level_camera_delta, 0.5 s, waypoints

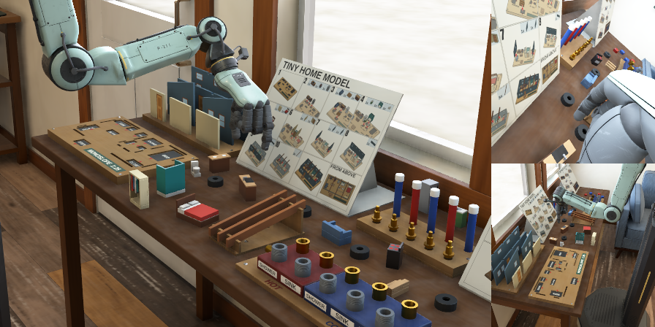R 21 605 1762, 1 100 -1, 67 -1 -74, 56, tips 20 5 149, 19 107 150, 8 52 90, -14 48 79. Base. Camera 721, 1 36 93, 100 -2 0

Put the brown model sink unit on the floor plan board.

R495564464499555500501t500500500i500500500m500500500r500500501
